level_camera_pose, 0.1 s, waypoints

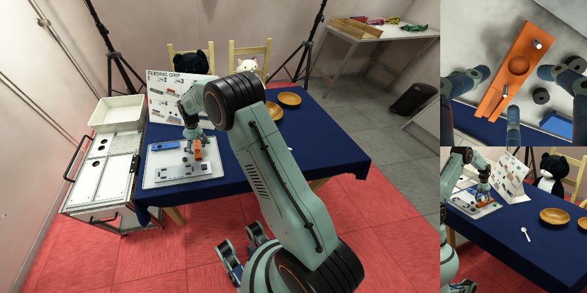R -131 639 520, -1 100 0, -99 -1 -16, 65, tips 0 -41 147, 35 20 147, -35 20 147. Camera 678, 0 78 63, 100 0 0
R467660380499600500401499484065t500500500i500500500m500500500

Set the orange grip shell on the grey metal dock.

R467662380499600500401499483065
